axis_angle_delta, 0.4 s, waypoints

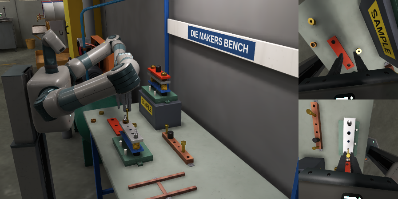R 426 -99 228, -1 0 -100, -99 -14 1, 16. L 410 182 128, 0 0 -100, 99 -12 0, 43. Base. Camera 393 -1531 832, 10 93 -36, 99 -11 -2

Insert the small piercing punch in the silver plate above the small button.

right position: 0.0 0.0 -2.7; gripper: 0.0
base: 0.0 0.0 0.0
